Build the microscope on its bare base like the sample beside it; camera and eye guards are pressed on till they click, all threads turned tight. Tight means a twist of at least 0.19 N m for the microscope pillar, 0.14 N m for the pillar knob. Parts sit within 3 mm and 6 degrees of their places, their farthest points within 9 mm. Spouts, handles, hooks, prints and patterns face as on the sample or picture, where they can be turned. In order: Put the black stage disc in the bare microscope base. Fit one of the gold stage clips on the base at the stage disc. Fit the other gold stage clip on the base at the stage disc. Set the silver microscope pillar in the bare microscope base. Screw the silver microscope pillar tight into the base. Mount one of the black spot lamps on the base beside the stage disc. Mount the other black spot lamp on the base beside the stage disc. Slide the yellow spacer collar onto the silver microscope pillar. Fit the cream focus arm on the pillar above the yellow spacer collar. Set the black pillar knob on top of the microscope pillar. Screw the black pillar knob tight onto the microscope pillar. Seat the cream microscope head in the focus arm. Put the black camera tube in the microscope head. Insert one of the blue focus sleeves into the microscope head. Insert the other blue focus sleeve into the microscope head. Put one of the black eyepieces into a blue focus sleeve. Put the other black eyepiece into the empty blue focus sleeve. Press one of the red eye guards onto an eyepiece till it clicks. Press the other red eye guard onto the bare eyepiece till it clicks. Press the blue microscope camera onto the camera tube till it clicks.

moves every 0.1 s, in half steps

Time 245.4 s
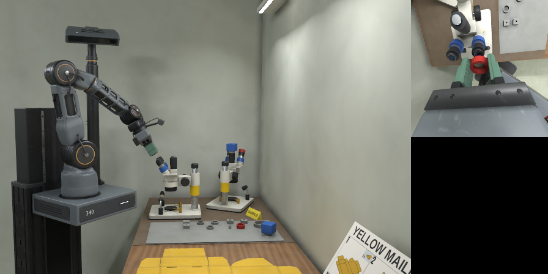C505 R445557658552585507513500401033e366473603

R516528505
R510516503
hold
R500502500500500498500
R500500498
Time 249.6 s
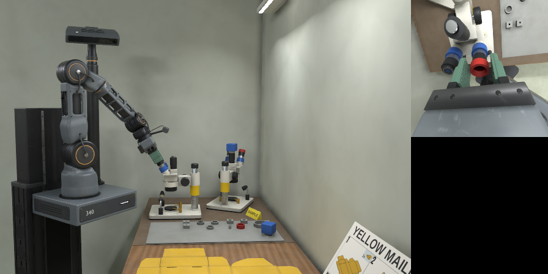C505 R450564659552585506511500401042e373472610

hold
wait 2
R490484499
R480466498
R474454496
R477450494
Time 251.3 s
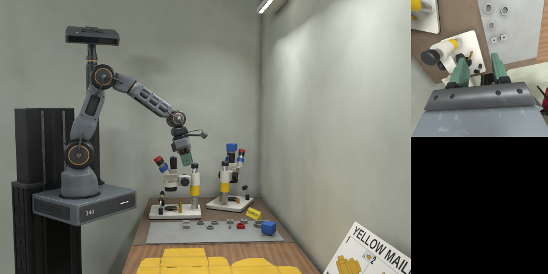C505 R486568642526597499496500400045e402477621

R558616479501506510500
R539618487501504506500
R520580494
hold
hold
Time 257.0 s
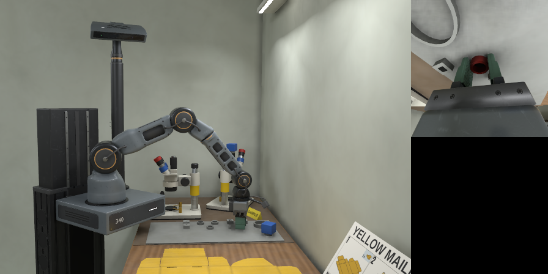C505 R538626619501600500481500402033e478516606

R498480500
R494456502
R485428507500498496500
R469412517499496494500
R452398524498496494500
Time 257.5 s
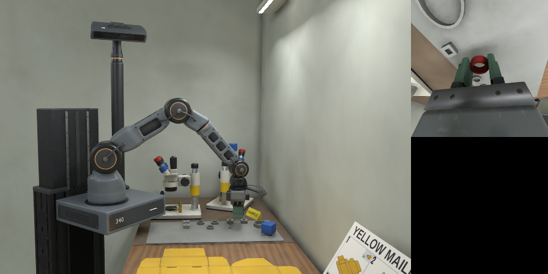C505 R536615620503600500482501402033e472505606

R440394531497496492500
R431398536497494490500
R425402538499494490500
R419408541499494490500
R417412543499494490500
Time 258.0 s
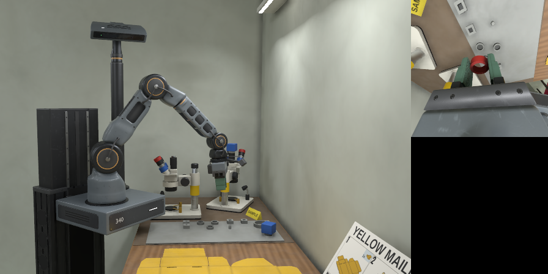C505 R516586630513599499488501401033e448484606

R413416545497494488500
R410420548497492488500
R406424550499492488500
R404428550499492486500
R402434552499492486500
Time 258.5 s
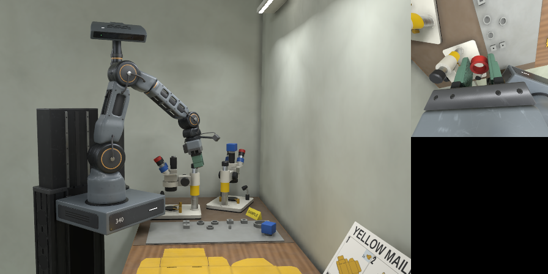C505 R492565643525597499494500400033e421473600

R400440555501492486500
R399446559501492486500
R397452559501492484500
R395462561501490484500
R397470563501490484500
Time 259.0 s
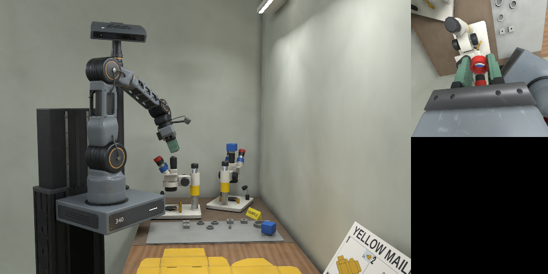C505 R465551658539592501502501400033e408472589

R416484553501492488500
R455496532501496494500
R485502511
R500500502500500500500
hold
R500500500
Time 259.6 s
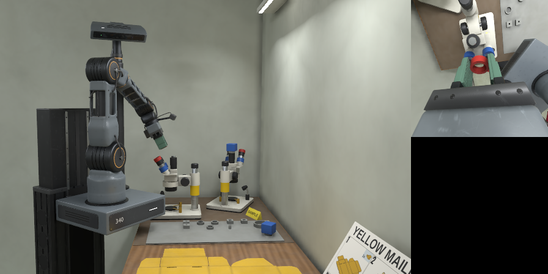C505 R454549665544590503505501400033e408472589

hold
R500500500
hold
hold
hold
R498498500
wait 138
R502500500
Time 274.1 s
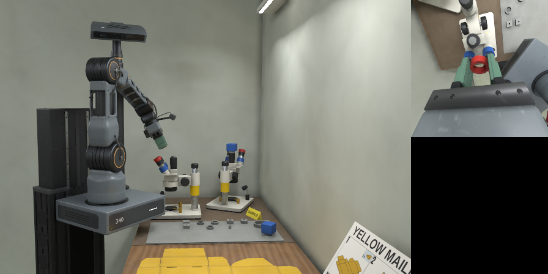C505 R454549665544590503505501400033e408472589

R502500498 B500500502
R504500498500502500500 B500500505
R504500496 B500500509
R504500496 B500500511
R506500496500502500500 B500500513
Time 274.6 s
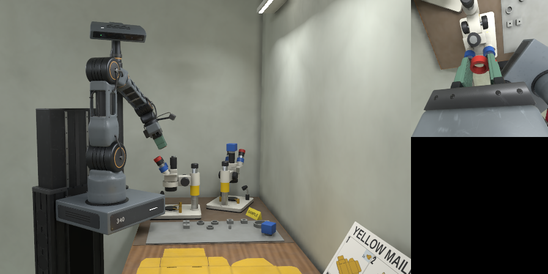C505 R453549665544590504507501400033e409472589

R507500493500504500500 B500500515
R511500491500506500500 B500500517
R513500487500506500500 B500500519
R515500487500506500500 B500500521
R515500487500506500500 B500500522
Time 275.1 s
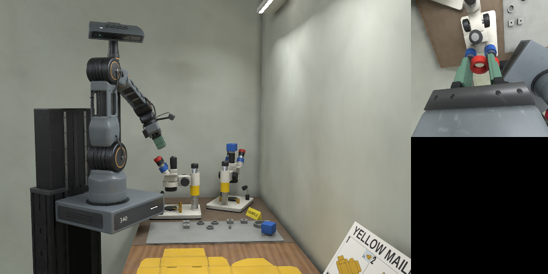C505 R452549667544590505509501400033e409472589

R517500485500508498500 B500500522
R521500482500510498500 B500500523
R521498482500510500500 B500500524
R521498482500510500500 B500500525
R520500480500508500500 B500500524
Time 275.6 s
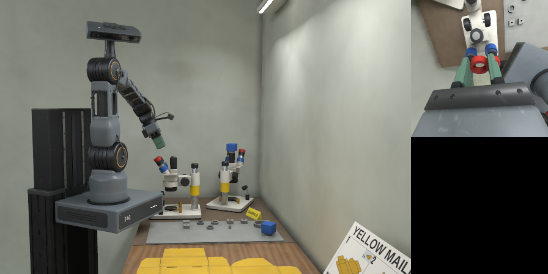C505 R451549667544590505509501400033e409472589

R522500480498510500500 B500500524
R523500482498510500500 B500500523
R523500482500510500500 B500500522
R521500482500508500500 B500500521
R521500482500508500500 B500500519
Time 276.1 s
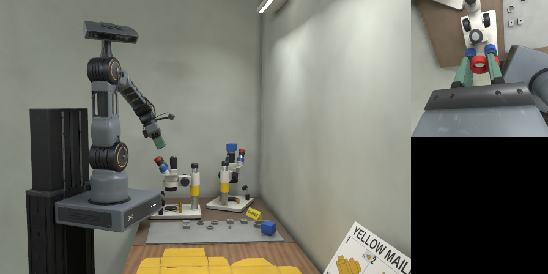C505 R452549667544590504509501400033e409472589

R519500482500508500500 B500500518
R519500484500508500500 B500500516
R517498485500508498500 B500500514
R515500487500508498500 B500500511
R513500489500506500500 B500500509
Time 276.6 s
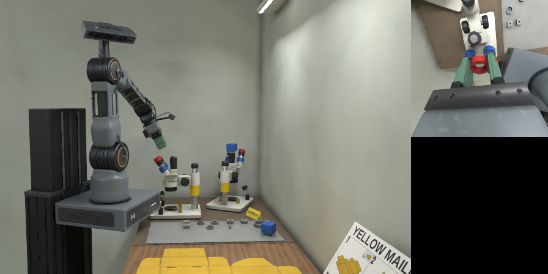C505 R453549666544590503507501400033e409472589

R511500491500504500500 B500500507
R507500493500504500500
R505500494
R506500496500502500500
R504500496500502500500
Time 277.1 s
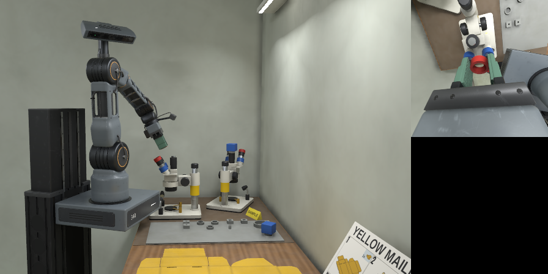C505 R454549665544590503505501400033e409472588

R502500498
hold
hold
R487508513
R472518528500498498500
R455528542501496494500
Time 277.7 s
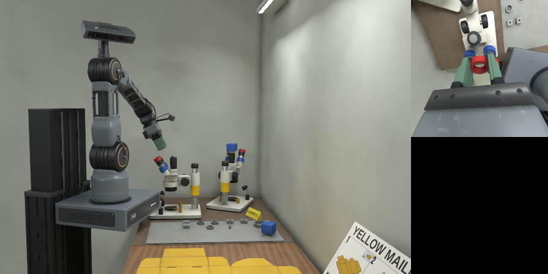C505 R452551667545589503505500400033e410472591

R450534544501492490500
R467536533501492490500
R490536519501494492500
R503526508502496496500
R506516501
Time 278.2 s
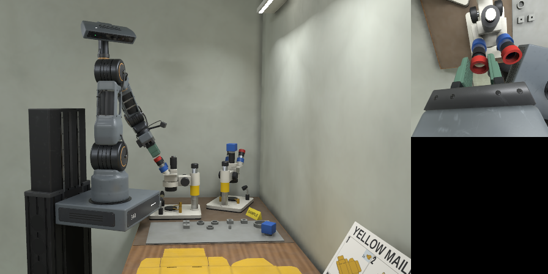C505 R445559674551586506510501400033e412472600

hold
hold
R500500500
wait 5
R502502500
R504506502
R506512501
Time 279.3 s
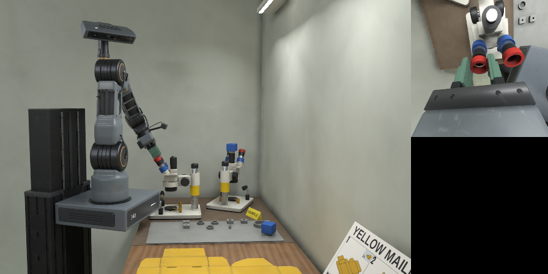C505 R446561675551586506511501401033e412472601

R506512501
R506508499
hold
hold
R504508500
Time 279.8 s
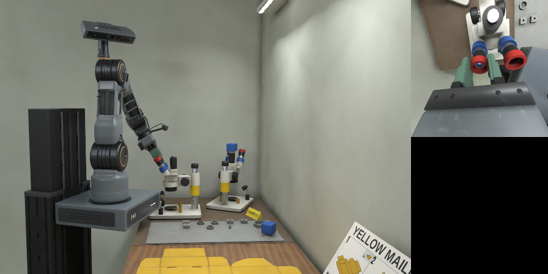C505 R447563675551586506511501401033e412472602

R506512499
R510516501500500500500
R512520501
R516524499
R516526499
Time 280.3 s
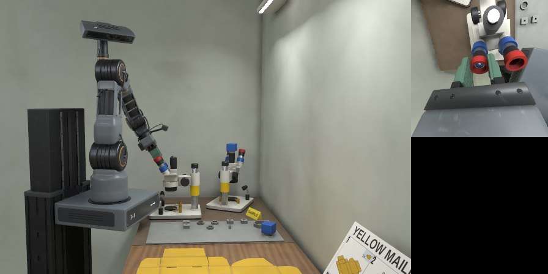C505 R447563675552585507511502401033e412472603

R518528498
R518528498
hold
R514522497
R512518497
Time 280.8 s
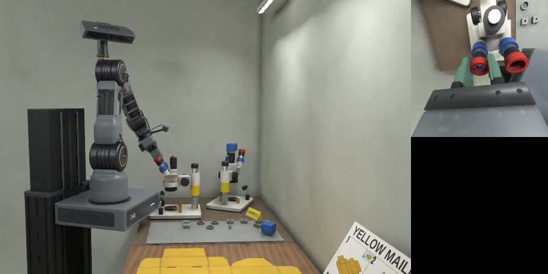C505 R447564676552585507511501401032e412472604

R508512497
R506506496
R504502496
R502502498
R502502498
hold
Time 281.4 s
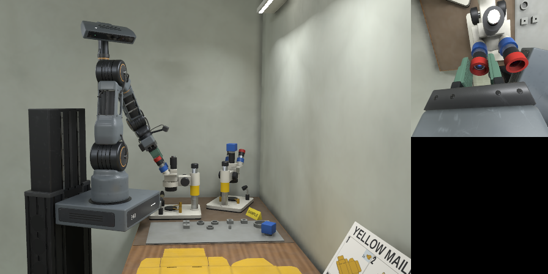C505 R447564675551586507511501401032e412472603

hold
hold
R500502500500500500510
hold
hold
hold
